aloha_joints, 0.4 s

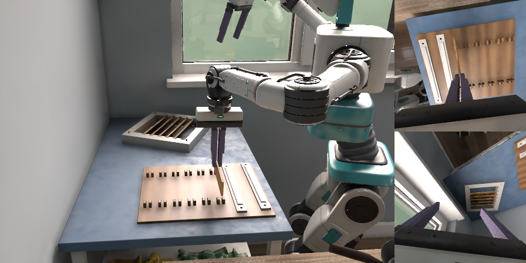R joints 127 36 -89 94 -77 104 -106, 480 -180 388, 33 -9 -94, 26 97 0, 128. L joints 86 74 -89 119 87 -88 -23, 386 339 91, 2 1 -100, 93 38 2, 5. Torso joints 341. Base. Camera 153 1257 572, 28 -88 -38, -95 -31 0
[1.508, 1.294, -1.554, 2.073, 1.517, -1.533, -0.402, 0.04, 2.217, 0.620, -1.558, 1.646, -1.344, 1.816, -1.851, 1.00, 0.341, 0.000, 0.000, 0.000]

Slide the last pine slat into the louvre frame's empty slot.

[1.572, 1.098, -1.567, 2.205, 1.372, -1.533, -0.172, 0.00, 2.219, 0.619, -1.557, 1.643, -1.343, 1.818, -1.852, 1.00, 0.340, 0.000, 0.000, 0.000]
